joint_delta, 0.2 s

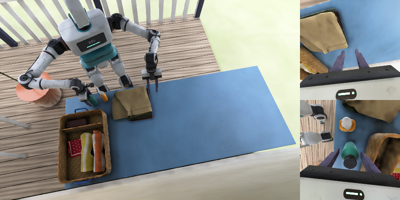R joints 99 52 -100 115 -86 85 -9, 410 -218 100, 0 0 -100, 95 -31 0, 87. L joints 82 38 -58 80 72 -90 14, 634 225 217, 39 -16 -90, 38 92 0, 42. Torso joints 329. Base. Camera 1082 -11 1296, -34 16 -93, 48 88 -3

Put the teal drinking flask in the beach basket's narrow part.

R492500496501490492501500 B500500500
